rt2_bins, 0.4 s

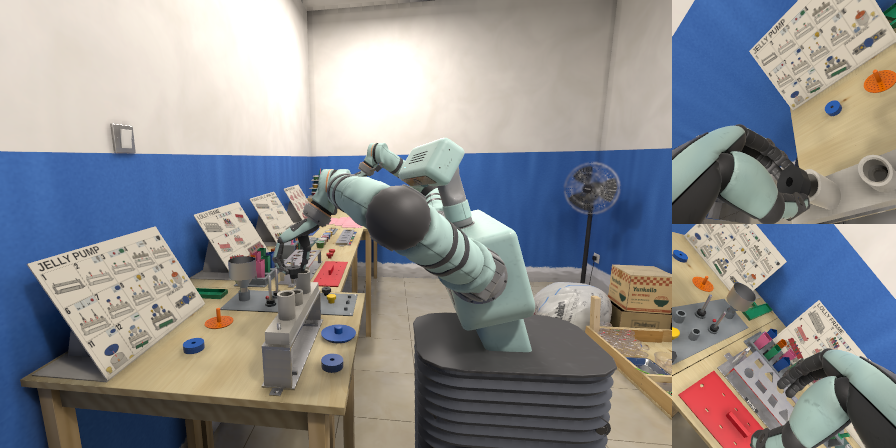R 432 -392 308, 0 0 -100, 100 9 0, 47, tips 13 10 105, 17 70 106, 3 69 105. L 499 216 231, 0 -1 -100, -92 -39 0, 24, tips 13 -22 105, 17 -58 106, 3 -57 105. Base. Camera 286 951 467, 15 -97 -18, -99 -15 -2

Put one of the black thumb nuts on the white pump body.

0 128 128 128 128 128 128 106 128 128 128 128 128 128 128 128 128 139 177 90 127 128 149 227 128 128 128 128 128 128 128 128 128 128 128 128
